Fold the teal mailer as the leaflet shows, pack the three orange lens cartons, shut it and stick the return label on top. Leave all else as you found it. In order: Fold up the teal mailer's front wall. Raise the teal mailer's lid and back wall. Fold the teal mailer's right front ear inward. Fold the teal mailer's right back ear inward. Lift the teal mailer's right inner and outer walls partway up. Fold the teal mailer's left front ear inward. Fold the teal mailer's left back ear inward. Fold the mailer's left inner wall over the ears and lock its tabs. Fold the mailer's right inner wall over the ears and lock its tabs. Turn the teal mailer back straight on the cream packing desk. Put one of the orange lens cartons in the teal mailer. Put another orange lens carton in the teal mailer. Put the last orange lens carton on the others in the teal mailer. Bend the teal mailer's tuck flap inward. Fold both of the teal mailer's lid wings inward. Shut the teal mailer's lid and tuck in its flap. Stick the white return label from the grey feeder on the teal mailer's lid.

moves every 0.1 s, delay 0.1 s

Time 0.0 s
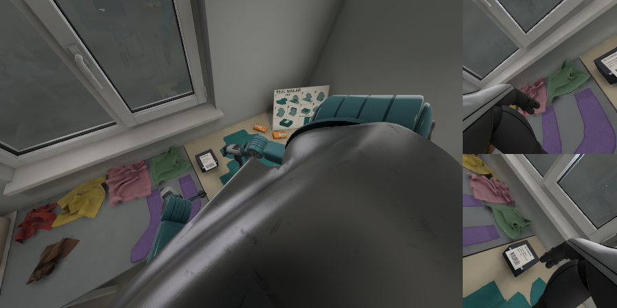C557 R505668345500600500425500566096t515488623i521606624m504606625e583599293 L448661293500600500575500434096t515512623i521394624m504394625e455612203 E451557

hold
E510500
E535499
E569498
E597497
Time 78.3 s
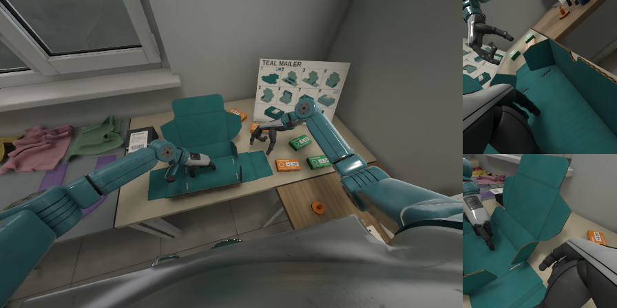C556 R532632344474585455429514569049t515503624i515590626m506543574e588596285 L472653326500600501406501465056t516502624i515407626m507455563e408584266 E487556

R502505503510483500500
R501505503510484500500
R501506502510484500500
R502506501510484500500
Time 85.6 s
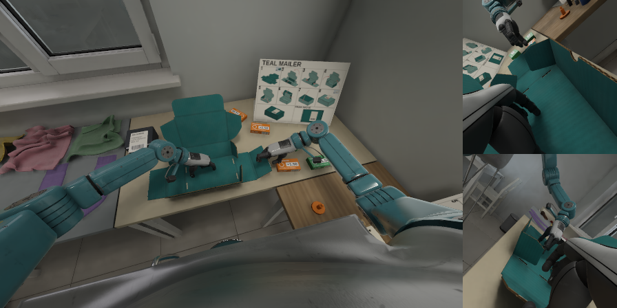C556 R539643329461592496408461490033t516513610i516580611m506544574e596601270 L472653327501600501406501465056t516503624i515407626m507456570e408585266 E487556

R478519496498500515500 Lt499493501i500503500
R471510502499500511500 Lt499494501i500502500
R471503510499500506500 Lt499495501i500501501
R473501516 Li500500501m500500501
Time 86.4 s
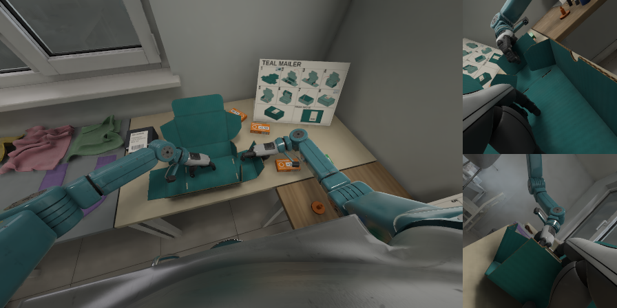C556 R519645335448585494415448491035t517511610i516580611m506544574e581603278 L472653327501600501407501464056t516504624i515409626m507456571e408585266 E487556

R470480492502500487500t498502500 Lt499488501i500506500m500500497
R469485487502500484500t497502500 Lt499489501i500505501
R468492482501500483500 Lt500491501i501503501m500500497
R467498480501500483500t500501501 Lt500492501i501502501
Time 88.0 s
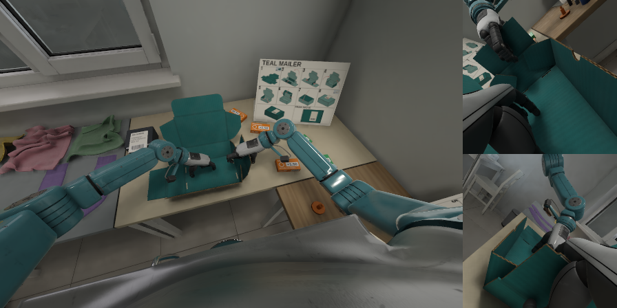C556 R512638330473596498404473490032t518514609i516580611m506543574e584603277 L472653327501600501407501464057t516504624i515408625m507456571e408585266 E487556

R529480513500504497500t498499501m500501500 Li500499501
R521484510500504497500 Li500499500m500500501
R511491506 Lt499496500
R504498503t499500500 Lt499495501i501500500
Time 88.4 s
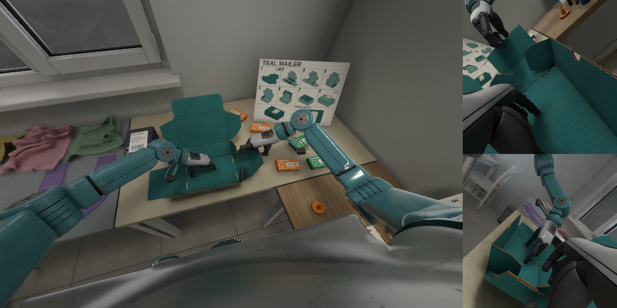C556 R524630334475597499403475496033t516513610i516580611m506544574e592599278 L472653327501600501407501464057t516503624i515408625m507456571e408585266 E487556

hold
Lt499495501
hold
Lt499496500i500499500
hold
hold
R499502502 Lm500500501
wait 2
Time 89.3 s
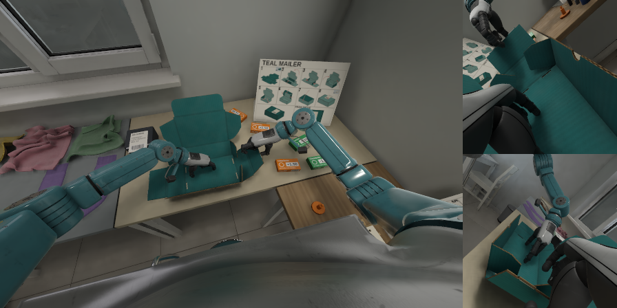C556 R524631334475597499403475496033t515514610i516580611m506544574e592599278 L472653327501600501407501464057t516503624i515408625m507456572e408585266 E487556

hold
Rt500495507i499506508 L497503497t499493501i500503500e496497500
Rt500492512i499508514 L497489496t499486501i500510500m500500499
Rt500490513i500506512 L498471497t501480501i502519501m500500497
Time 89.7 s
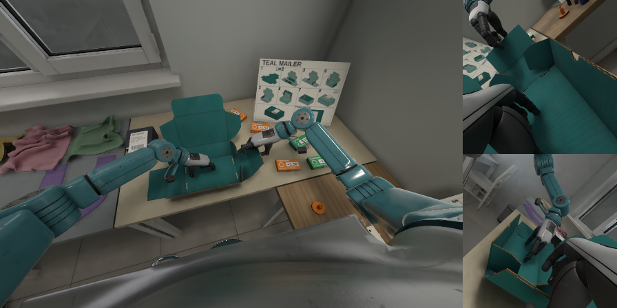C556 R524631334475597499403475496041t515509617i514587620m506544574e592599277 L472652325500600500406500465048t515497625i515411625m507456572e406583265 E487556

Rt500494507 L498456497t501480499i502519499
Rt502497503i501503502 L497452497t500506500i500492500m500500503
Rt501499501 L497462498499499499500
Rt500498500i500503500 L498481499
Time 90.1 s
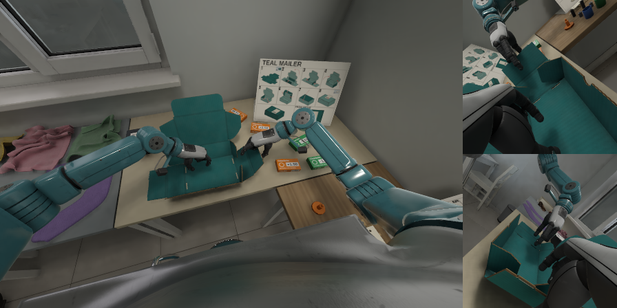C556 R524631334475597499403475496049t516503624i515591626m506544574e592599277 L471635324500600501407500464036t516488625i516418626m507456572e401577265 E487556

Rt499499500
Lt500502499
R500500500 L500500500
L500497500
R500500499 L498494499
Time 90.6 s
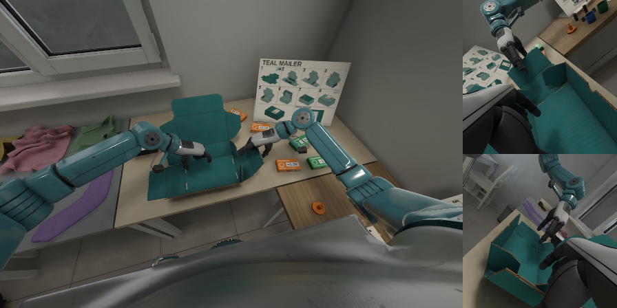C556 R524631334475597499403475496052t515501624i515592625m506544574e592599277 L470632324501600500407500464049t515496624i515410626m507456574e399575265 E487556

L490490495498495498500
L480488490494489494500
L472491486492485492500
R500500500 L470496485492484491500
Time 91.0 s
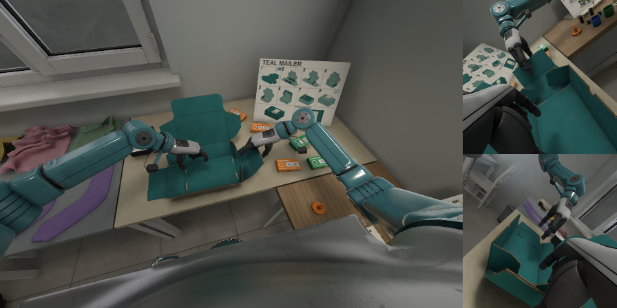C556 R524631334475597499403475496052t515501624i515592625m506544574e592599277 L466629322504600496410502457049t515497624i515410626m507456574e395574262 E487556

L470499485492484491500
R500500500 L471500485492484491500
R498493499500499497500 L471500485492484492500
R495483499501499492500 L470500485492484492500
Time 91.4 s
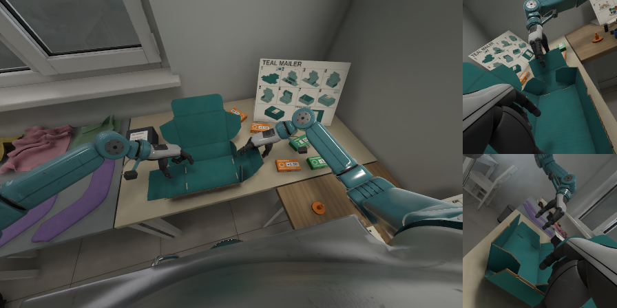C556 R524630334476597499403476496052t515501625i515592625m506544574e592598278 L453627314521597487425507434049t515497624i515410626m507456574e383573246 E487556

R489472499501498487500 L472501485493484491500
R482464497501497484500 L475504485494484490500
R469474494501498486500 L479507486495484490500
R456494492500499491500 L483509486496484490500
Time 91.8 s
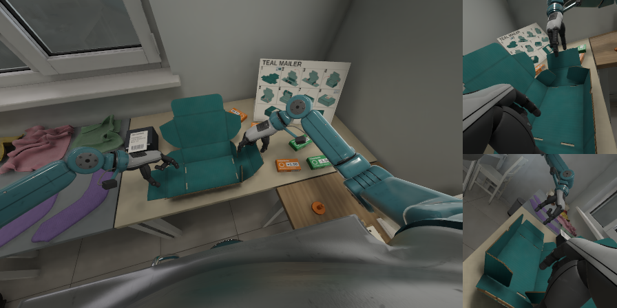C556 R520620333492600500401492493052t515501625i515592625m506544574e590594285 L444627309535592485441509420049t515497624i515410626m507456574e378571236 E487556

R448510490 L487511486497484489500
R448517491500500499500 L489513486498484489500
R455526493 L491514487498484489500
R466536495 L494515487499484488500
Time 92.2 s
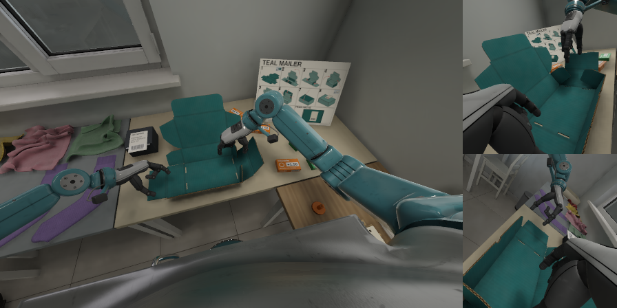C556 R498623329500600500400500492052t515501625i515592625m506544574e572596291 L438632302554584492466513407049t515497624i515410626m507456574e375570222 E487556

R478543498 L495516487499484488500
R488546501 L495517487499484489500
R493546502 L496517488500484489500
R494544501 L498517489500484489500
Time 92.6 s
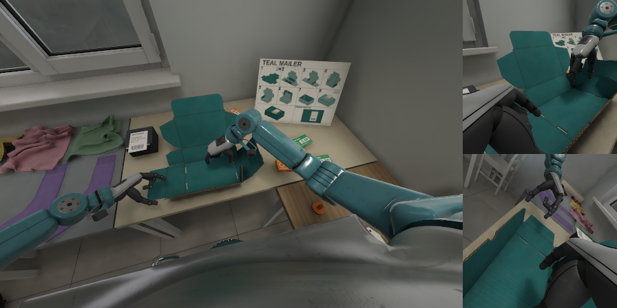C556 R490640329500600500400500492052t515501625i515592625m506544574e566600287 L436638298567574505491515402049t515497624i515410626m507456574e378576212 E487556

R496534501 L502519492500484488500
R498523501 L508521497500485488500
R500515501 L513520503500488490500
R500511500 L517516509501491492500
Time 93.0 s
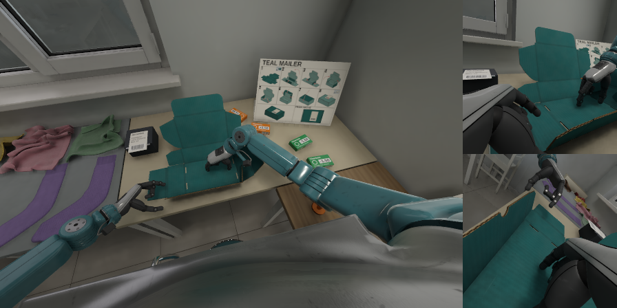C556 R488652329500600500400500492052t515501625i515592625m506544574e564601286 L437645296575563519513514402049t515497624i515410626m507456574e385585203 E487556

R501511500 L514511509501495495500
R502511500
Rt499502500
Ri499502500
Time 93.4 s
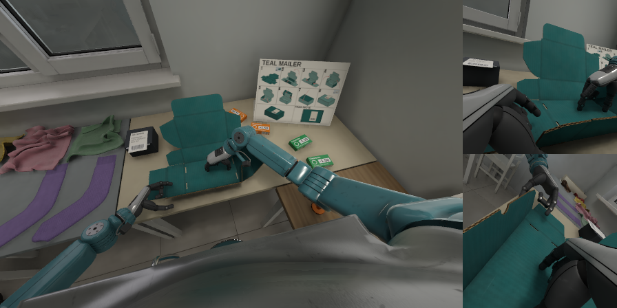C556 R487653330499600500400499492053t516499624i516591625m506544574e563601286 L442649299578557526522514404049t515497624i515410626m507456574e393594202 E487556

Rt498503500i499503500
hold
Rt498504501
L499500502
Ri498504499
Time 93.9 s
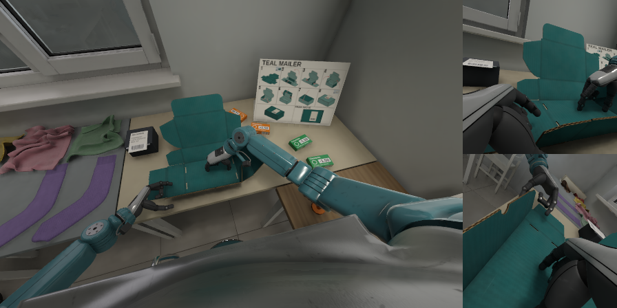C556 R487653330499600500400499492052t516500624i516591626m506544574e563601286 L442649299578557526522514403049t515497624i515410626m507456574e393594202 E487556

Rt497504500 L499501502
hold
Rt497505500
hold
R502511500i499503500
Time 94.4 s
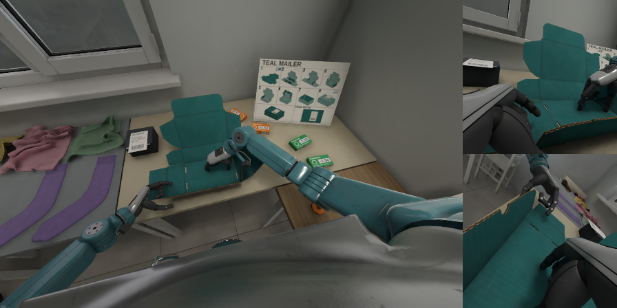C556 R487653330499600500400499492053t516500624i515592625m506544574e563601287 L442649299578557526522514403049t515497624i515410626m507456574e393594202 E487556

L500500501
Rt497506501 Le507505496
Le513509492
Le516511491
Rt497505500 Le518512491
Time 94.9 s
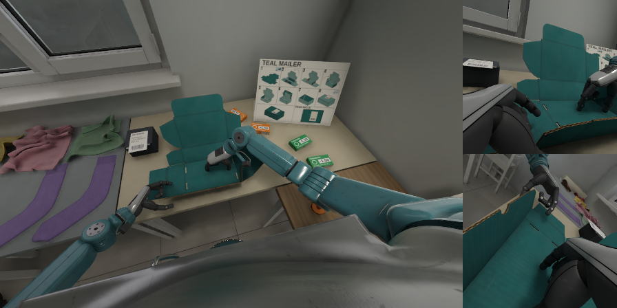C556 R487653330500600500400500492053t516500625i515593625m506544574e563601287 L442649299578557526522514403049t515497624i515410626m507456574e396596201 E487556

Rt499505500i501497500 Le521513491
Rt500509501i501492501m500500497 L500500502e523513493
Rt500511501i501490501 L502498507e515509500
Rt499509501i500493501m500500497 L503495513e503504508
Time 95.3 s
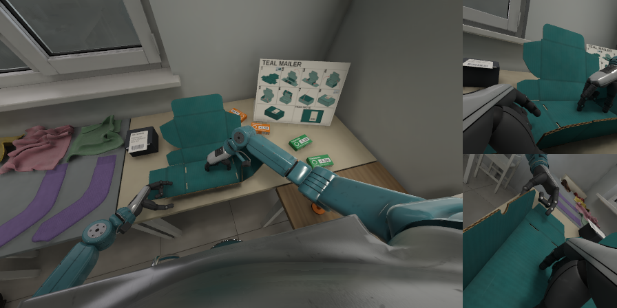C556 R487653330499600500400499492053t516500624i515592626m506544572e563601287 L443649300578557526522514403049t515497624i515410626m507456574e406602197 E487556

Rm500500497 L499492519
Rm500500497 L493491524
Ri500493500m500500497 L496491527
Rt499510500m500500497 L503492528
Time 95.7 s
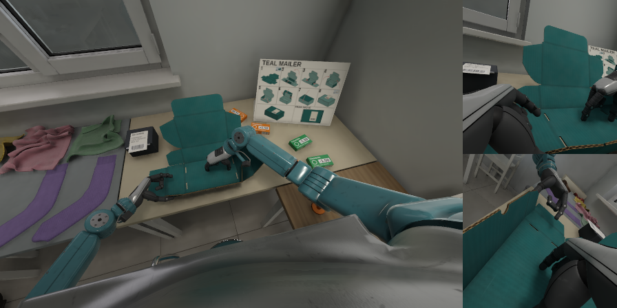C556 R487653330499600500400499492053t516499624i515591626m506544568e563601286 L442645309578557526522514403050t515498624i515410626m507456574e403602205 E487556

Rm500500497 L511494527
Rt499509501i500494501m500500497 L517497525t501498501
Rt499507501i500496501m500500499 L522501520
Rt499506501i500497501m500500501 L526504514
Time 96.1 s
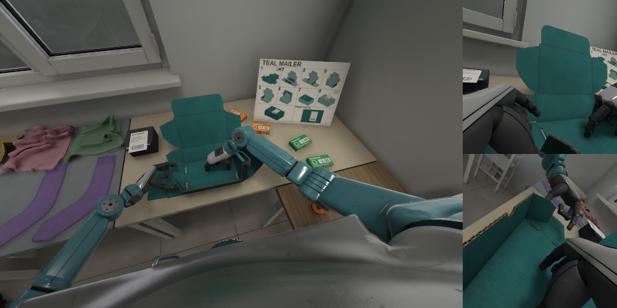C556 R487653330499600500400499492053t516499624i515591625m506544565e563601286 L448643319578557526522514403049t514497624i515410626m507456574e405604214 E487556

Rt499505500i500498500m500500503 L527507506
Rm500500504 L525508499t502498500
Ri500497500 L522509496
Ri500498501 L518508495
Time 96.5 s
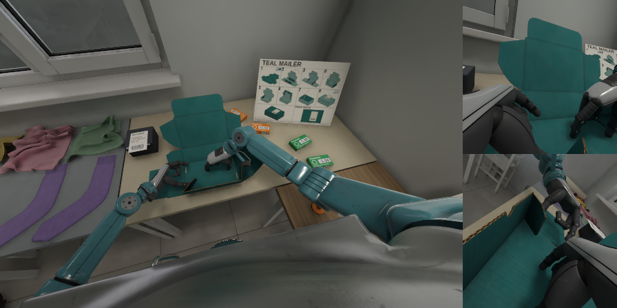C556 R487653330499600500400499492053t516499624i515592625m506544568e563601286 L457646319578557526522514403047t515495625i515410626m507456574e408606216 E487556

Rt499504501m500500501 L512506496t501501500
Ri500499500m500500502 Lt501502500
Rt499503501
Rt499505501i500498500 L498500502t500503500
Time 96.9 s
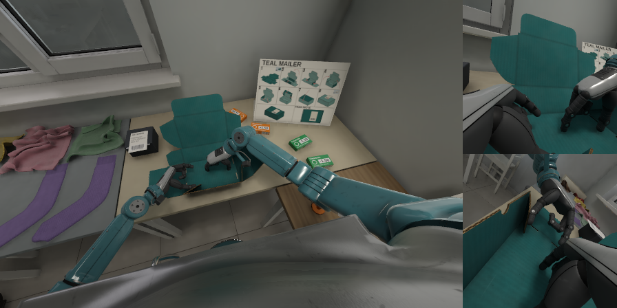C556 R487653330499600500400499492053t516499624i515591625m506544570e563601286 L462647318578557526522514403047t516495625i515410626m507456574e411608215 E487556

Rt499504500 L491499505
Ri500499500 L481497508
Rt499503500 L471497506t499502500
Ri500499500m500500501 L465498501t499502499
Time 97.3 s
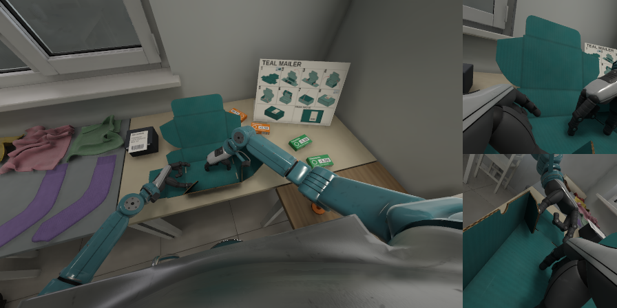C556 R487653330499600500400499492053t516499624i515592625m506544571e563601286 L455646320578557526522514403049t516497625i515410626m507456574e408606216 E487556

L464498496497500501500t499501500
L466497494494500503500t500499500
Rm500500501 L474494497490501506500t500499500
Ri500500501 L483491502486502509500
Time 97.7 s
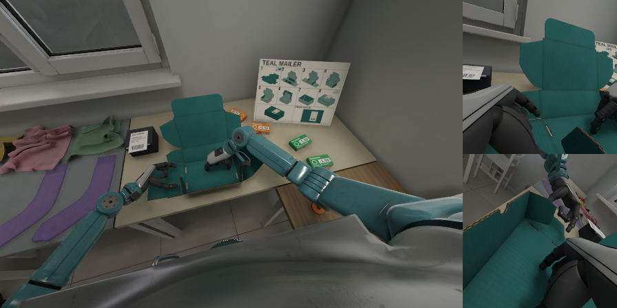C556 R487653330499600501400499492053t516499624i515592625m506544572e563601286 L441645318576562521521507402050t515497624i515410626m507456574e398600215 E487556

L487490506484502510500
L487490506483501510500
L487490506483501510500
L488490506483502511500
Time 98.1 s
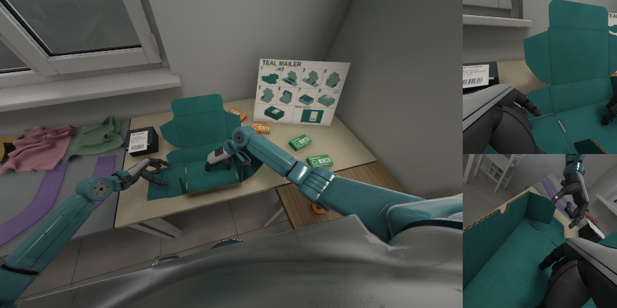C556 R487653330499600501400499492053t516500624i515592626m506544572e563601286 L435641319566575503519487403049t515497624i515410626m507456574e392594223 E487556

Ri500499500 L488491506483502511500
L488491507483502510500
L489494510483502510500
L491497516483503510500
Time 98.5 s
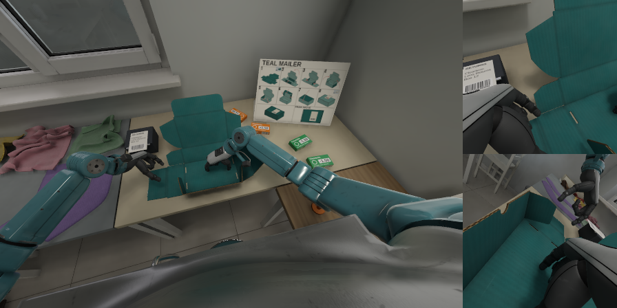C556 R487653330499600501400499492053t516500624i515592626m506544572e563601286 L430637321554582482520467408049t515497624i515410626m507456574e391590236 E487556

L493504526483504509500
L496510535483506508500
L501513537485505505500
L506513534488502502500
